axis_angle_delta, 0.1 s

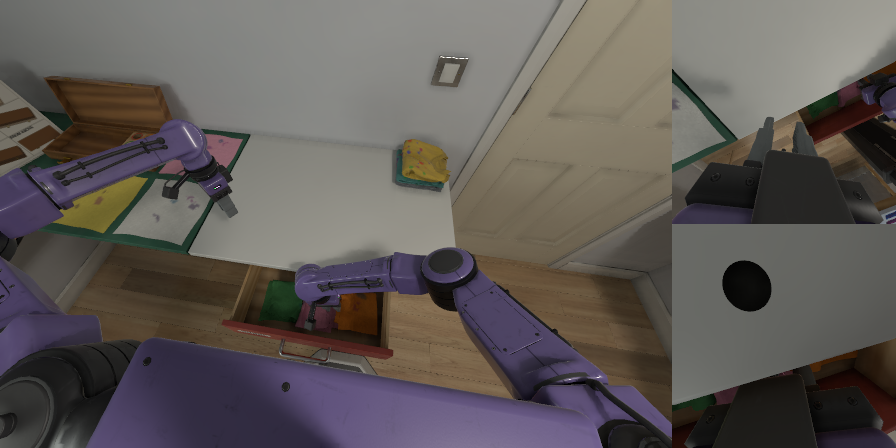R 326 51 701, 0 -27 -96, 6 -96 27, 23. L 474 361 972, -9 -11 -99, -61 -78 14, 29. Base. Head 9 57. Camera 119 11 1520, 53 8 -84, 15 -99 0

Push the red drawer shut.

right position: -0.2 1.2 0.6; rotation: 0.91 0.05 -0.41 6.1
left position: 0.0 0.0 0.0
base: 0.0 0.0 0.0
